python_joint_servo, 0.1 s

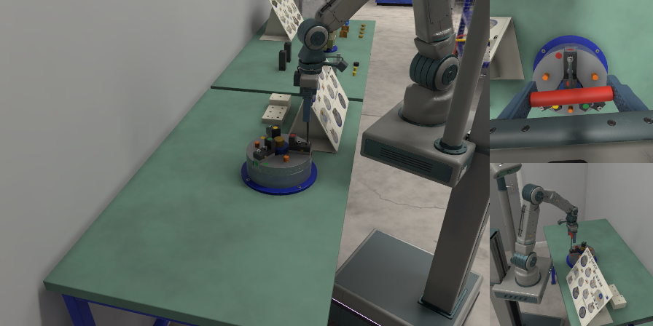R joints -71 14 -15 117 4 49 -155, 284 355 1083, 2 1 -100, -49 87 0, 95. Torso joints 595. Base. Camera -357 1366 1679, 56 -62 -55, -76 -65 -4
arm.servo_j([-1.246, 0.245, -0.267, 2.044, 0.074, 0.847, -2.710])
arm.gripper.move(0.095)
torso.move(0.595)
base.move(0.000, 0.000, 0.000)

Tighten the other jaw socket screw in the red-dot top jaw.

arm.servo_j([-1.303, 0.252, -0.331, 2.046, 0.094, 0.846, -2.568])
arm.gripper.move(0.085)
